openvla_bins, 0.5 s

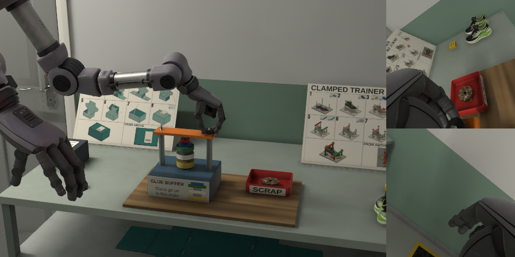R -240 90 879, 0 94 33, 97 8 -23, 96, tips 15 -12 123, 26 105 124, 5 106 125, -16 106 122, -40 102 103. L 50 1 1637, 0 94 33, -99 6 -15, 20, tips 20 -29 124, 22 -66 126, 5 -62 125, -12 -43 56, -28 -40 51. Base. Camera 763, 0 -94 -33

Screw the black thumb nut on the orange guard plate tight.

128 128 128 128 128 128 255 128 128 128 128 128 128 128 128 128 128 128 128 128 128 128 127 128 128 128 128 128 86 128 140 130 129 118 129 128 118 129 128 129 130 128 128 130 128 128 128
